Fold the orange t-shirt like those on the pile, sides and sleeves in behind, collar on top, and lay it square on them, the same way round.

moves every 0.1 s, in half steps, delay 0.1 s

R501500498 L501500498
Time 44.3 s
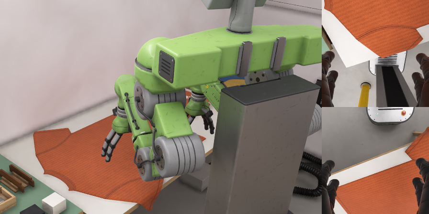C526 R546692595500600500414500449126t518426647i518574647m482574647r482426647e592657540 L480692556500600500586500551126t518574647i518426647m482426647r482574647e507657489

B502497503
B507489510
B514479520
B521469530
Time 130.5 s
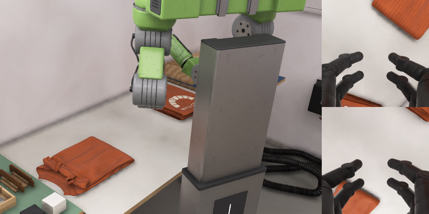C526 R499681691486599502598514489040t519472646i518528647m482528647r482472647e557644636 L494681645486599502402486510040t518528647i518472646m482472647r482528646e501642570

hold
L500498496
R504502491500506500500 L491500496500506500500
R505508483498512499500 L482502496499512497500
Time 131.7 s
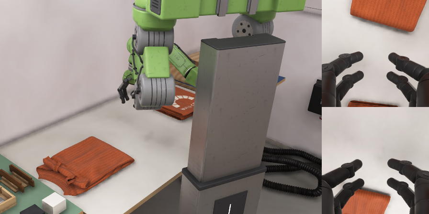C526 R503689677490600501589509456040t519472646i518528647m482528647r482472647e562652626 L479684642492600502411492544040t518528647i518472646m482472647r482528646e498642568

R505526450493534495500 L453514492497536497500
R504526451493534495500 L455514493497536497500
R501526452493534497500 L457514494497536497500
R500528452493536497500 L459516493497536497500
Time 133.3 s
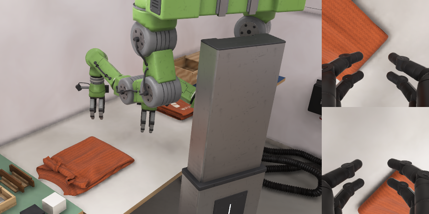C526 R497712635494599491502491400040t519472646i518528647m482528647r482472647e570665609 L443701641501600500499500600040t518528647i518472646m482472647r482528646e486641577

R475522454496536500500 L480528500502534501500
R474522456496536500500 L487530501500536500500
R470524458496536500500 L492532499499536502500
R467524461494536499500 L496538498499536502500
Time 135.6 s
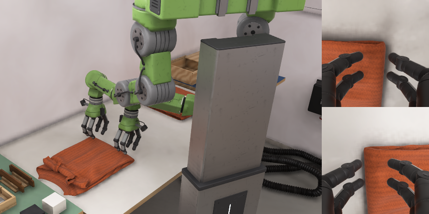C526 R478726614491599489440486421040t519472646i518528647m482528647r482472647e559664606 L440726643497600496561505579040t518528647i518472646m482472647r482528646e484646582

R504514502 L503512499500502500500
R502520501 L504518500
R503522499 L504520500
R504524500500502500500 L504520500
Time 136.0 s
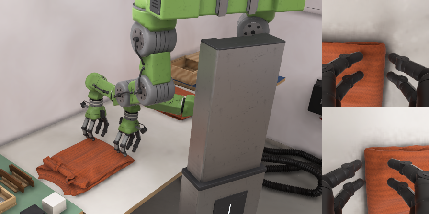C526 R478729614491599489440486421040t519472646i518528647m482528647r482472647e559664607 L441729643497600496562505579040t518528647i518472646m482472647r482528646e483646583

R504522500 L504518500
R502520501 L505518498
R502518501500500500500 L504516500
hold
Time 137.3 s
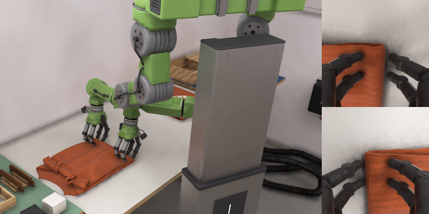C526 R478736615492599489439486422040t519472646i518528647m482528647r482472647e559664607 L441735643497600496562505579040t518528647i518472646m482472647r482528646e483648584

R503506499 L503504499
R503506499 L503504499
R503506499i500501500 L503504499i500499500
hold
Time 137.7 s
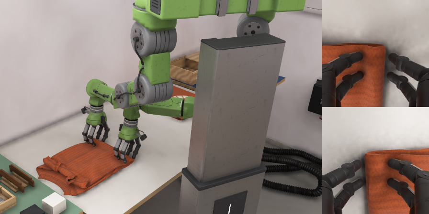C526 R478737615491599489439486422040t519472646i518527647m482528646r482472647e558664607 L441736643497600496562505579040t518528647i518472646m482472647r482528646e483649584

R503504499 L503502499
R503506499 L501504498
Li500500501
Lm500499500
R503506497
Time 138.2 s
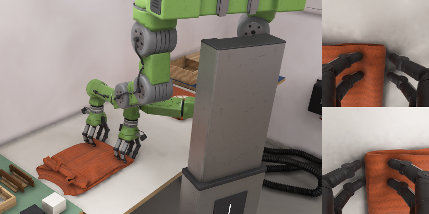C526 R478737615491599489439486422040t519472646i518528646m482528646r482472646e558664607 L441736643497600496562505579040t518528647i518472647m482472646r482528646e483649584

Rm500501500 L503504499
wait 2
Rt500500501i500502501
Rm500502501
Ri500501501m500501501 Li500501500
R502506496t500505500i500496500m500496500r500505500 L500504496t500495500i500505500m500504500r500495500
R500506496i500495500m500495500 L499502493
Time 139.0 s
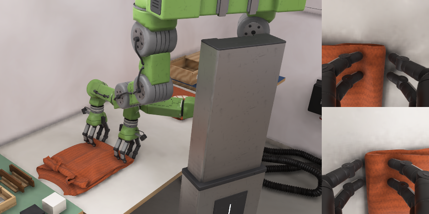C526 R478737615491599489439486422040t519472647i518528647m482528647r482472647e558664607 L441736643496600496562505579040t518528647i518472647m482472646r482528646e483649584

R499504493t500506500i500495500m500495500r500505500 L497502492t500495500i500505500m500504500
R499504493t500505500i500495500m500495500r500505500 L497502492t500495500i500505500m500504500r500495500
R499504493t500505500i500496500m500496500r500505500 L499502493t500495500i500505500m500504500r500495500
R501504494t500506500i500496501m500496501r500505500 L499504493t500495500i500504500m500504500
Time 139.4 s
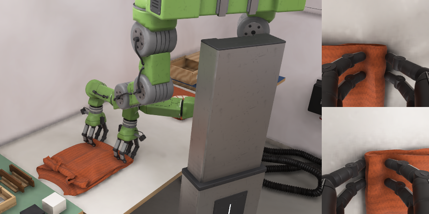C526 R477737613491599489439486422028t519478647i518522646m482522646r482477647e558664607 L440736642497600496562505579028t518522647i518478646m482477646r482523647e483649584

R501504494t500506500i500496501m500496501r500505500 L499504493t500495500i500504500m500504501r500495500
R499504493t500506500i500496501m500496501r500505500 L497504492t500495500i500504500r500495500
R499504493t500506500i500495500m500495500r500505500 L497504492t500494500i500504500m500504500r500495500
R501504494t500506500i500495500m500495500r500506500 L497504492t500494499i500504500m500505500r500495500
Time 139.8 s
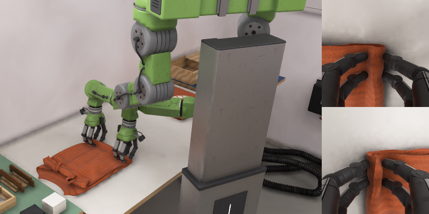C526 R476737612491599489439486422017t519484647i518518647m482517647r482482647e557663606 L440736641497600496562505579021t518518647i518481646m482481647r482518647e482649583

R501504494t500507499i500495500m500495500r500506499 L497504492t500494499i500505500m500505500r500495500
R499504493t500507499i500495500m500495500r500507499 L497504492t500494500m500505500r500495500
Rt500508499i500494500m500495500r500507499 L497504492i500504501m500505500r500494500
R502506496t500503499i500494500m500494500r500507499 Lt500494499i500505500m500505500r500493499
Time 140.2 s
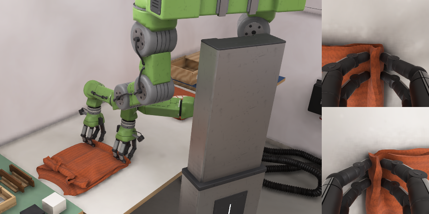C526 R475736611491599489439486422010t519489648i518515647m482513647r482485647e556663606 L439736640497600496562505579013t518513647i518484647m482485647r482515647e482649582

Rt500502499i500499500r500507499 L502504496t500499499m500506500r500493499
R503506497i500499499m500496499r500503499 L502504496i500507500m500507500r500492499
Rt500518492i500479490m500480490r500522489 Li500502499m500508499r500497499
Rt500529484i500463478m500464477r500537476 Lt500488495i500513494m500514493r500485493
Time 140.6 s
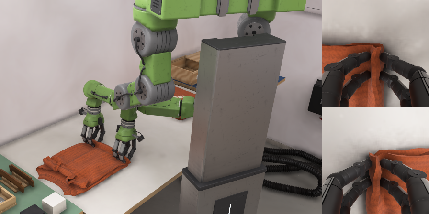C526 R475736611491599489439486422010t519488648i518514647m482512648r482486648e556663606 L438736640497600496562505579013t518514648i518485648m482486648r482513648e482649582

Rt500535477i500455468m500457467r500546466 Lt500475488i500530483m500531482r500468481
Rm500458469r500544468 Lt500466480i500542471m500543468r500455468
Rt500531479m500459470 L503504497t500469480i500541471m500543468r500456467
Lm500542469r500457468
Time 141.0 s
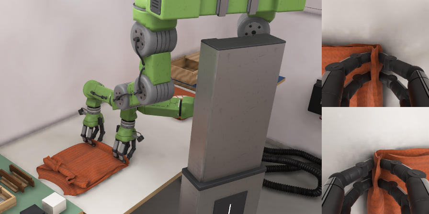C526 R475736611491599489439486422003t519493646i518513646m482509645r482489646e556663606 L438736640497600496562505579003t518508646i518490645m482490646r482509646e482649582

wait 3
R503496497498500499500 L502496496
R503486497497500501500 L501486494
R502478496497500503500 L501478494503500499500r500458469
R500470496494500504500 L500470496
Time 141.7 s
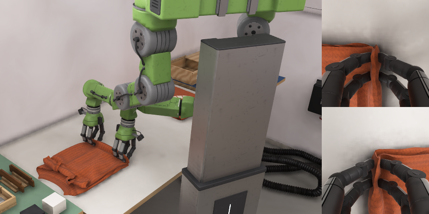C526 R475735611491599488439485422003t519493646i518512646m482509645r482490646e556663606 L438735639497600496562505579003t518508646i518490645m482490646r482509646e483649581

R501462494493500506500 L500464496503500497500
R502456496493500506500 L497458497503500497500
R501450498493500506500 L499452497
R502448501493500506500 L502448501501500498500
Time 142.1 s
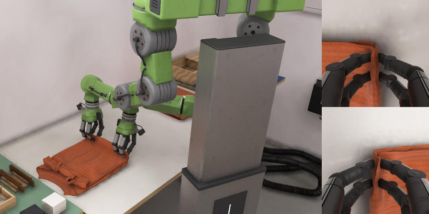C526 R474727610487598483440479423003t519493646i518513646m482509645r482490646e559664606 L438727638499600499562502579003t518508646i518490645m482490646r482509646e484647579

R501444503494500504500r500543469 L504448502
R501444503495500502500 L504448502
R501444503497500503500 L503448503
R500444504497500503500 L502448505
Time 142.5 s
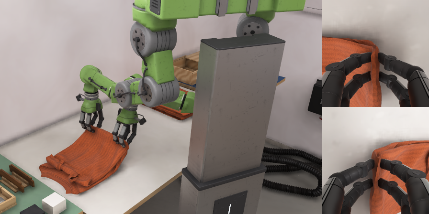C526 R474715610484596479441473424003t519494646i518513646m482509645r482490646e559663607 L438716639500600500562501579002t518508646i518490645m482490646r482509646e484644578

R502446505495500502500 L502448505
R502446505497500503500 L502446505500500500500
R502444505503498503500 L500446504504500502500
R501442507510498502500 L500448504505498502500
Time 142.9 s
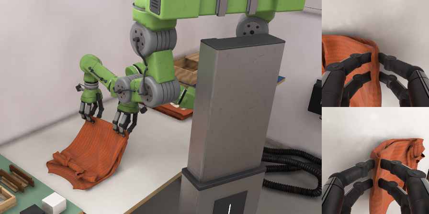C526 R474703611481595476441470425003t519494646i518513646m482509646r482490646e558662608 L437705640499600500562501579002t518508646i518490645m482490646r482509646e484640578

R501442507512498503500 L499448502507498503500
R500444509514496504500 L498446504509496504500
R500444511514496504500 L499448506509496504500
R500444511512496503500 L499448508510496507500e502500495
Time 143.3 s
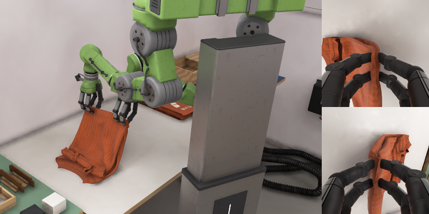C526 R474691614479597484444475421003t519494646i518513646m482509646r482490646e556660608 L437693641497600506560497580002t518508646i518490645m482490646r482509646e485637576

R501448513514496504500e491488500 L497448507510496507500e502502496
R501450513514496504500e493496501 L497450507509498504500e501500498
R501452513514494502500e489494500 L498452505512496503500i500540472e499504497
R502454516518492499500e490492498 L498452505512492503500e502502496
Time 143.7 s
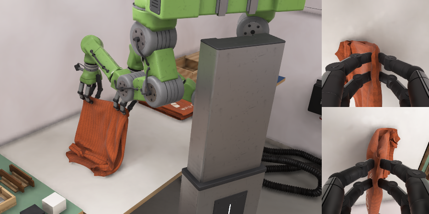C526 R473680617477597493447481417003t519494646i518513646m482509646r482490646e554657608 L436682643493599513558493581002t518508646i518490645m482490646r482509646e486637575

R502456516518490499500 L498454505512490503500
R502456516518490499500 L497454507514488504500
R504458519518492499500t499531479 L499456508514488504500e498510499
R506458520518492499500r500543468e496484498 L499456508514490504500e497512501
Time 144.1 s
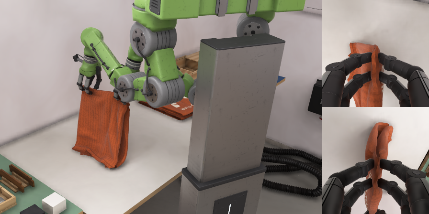C526 R473670621477597504453492412003t519493646i518512646m482509645r482490646e550653607 L434672645489597522553487584002t518508646i518490645m482490645r482509646e486637574

R506460520517490501500 L497456507514490504500t501470480
R505464522517490501500 L497458507514488504500
R505468522515492500500 L497462507513488501500
R506470520515494500500 L498466505512490503500
